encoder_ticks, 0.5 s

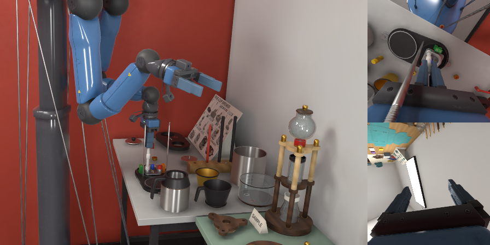R joints 30 -1 138 0 -59 0, 509 -463 545, 85 -49 -21, 50 87 0, 94. L joints -29 -23 116 0 -94 63, 264 116 157, 0 1 -100, -56 83 1, 10. Torso joints 844. Base. Camera 522 -1654 781, -6 96 -28, 99 8 7
2391,2041,3613,2052,1379,2046,94,1721,1784,3372,2044,984,2761,10,844,0,0,2048

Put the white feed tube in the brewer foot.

2390,2041,3612,2050,1380,2047,94,1727,1786,3368,2049,984,2757,25,845,0,0,2048
